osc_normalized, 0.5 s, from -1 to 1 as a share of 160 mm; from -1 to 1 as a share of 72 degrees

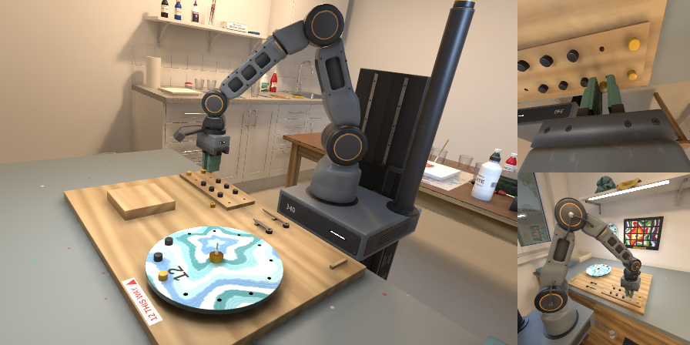R 338 -246 70, 0 0 -100, -1 -100 0, 14. Base. Camera 858 517 393, -64 -69 -33, -75 65 12

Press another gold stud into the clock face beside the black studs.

[0.441, 0.544, 0.141, 0.002, -0.001, -0.001, 1.00, 0.000, 0.000, 0.000]
